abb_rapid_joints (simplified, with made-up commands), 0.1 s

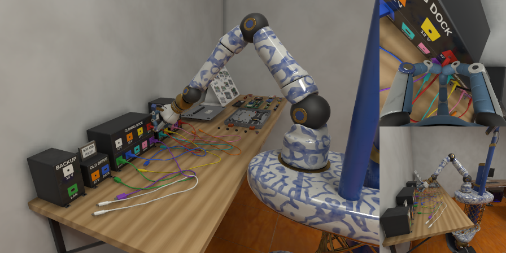R joints 29 37 28 112 23 -15 29, 672 -34 113, 76 1 -65, 26 -92 29, 3, tips 0 -10 132, 6 4 131, -9 6 133. Torso joints 495. Base. Camera 42 841 494, 43 -83 -34, -89 -45 -4
MoveAbsJ [29.0,36.7,28.4,111.6,23.5,-14.9,28.8], v10, fine, tool0;
g_MoveTo 3.3;
Set_thumb [0.0,-10.4,132.0];
Set_index [6.1,3.7,130.6];
Set_middle [-9.5,6.5,133.0];
Set_torso [495.0];
Set_base [0.0,0.0,0.0];

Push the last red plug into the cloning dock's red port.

MoveAbsJ [27.7,36.9,27.1,110.6,23.4,-14.3,27.4], v60, fine, tool0;
g_MoveTo 0.0;
Set_thumb [0.0,-3.9,128.0];
Set_index [0.1,-0.3,126.1];
Set_middle [-0.4,0.0,125.5];
Set_base [0.1,0.0,0.0];
